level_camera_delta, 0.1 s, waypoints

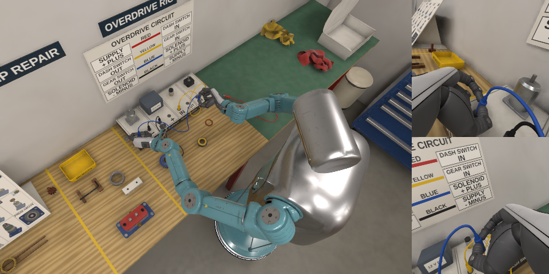R 33 947 714, -87 48 8, 3 -11 99, 2, tips 18 34 107, 18 58 108, 7 45 63. L -245 1078 590, -33 56 76, 92 1 38, 1, tips 18 -35 106, 22 -57 108, 7 -45 63. Base. Camera 1141, 7 88 48, 100 -8 0

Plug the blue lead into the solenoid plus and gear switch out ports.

R500500500500500500498t500507497i501493496m500500500 L499506499500501502499t502481488i500518487m500500500 B500500500
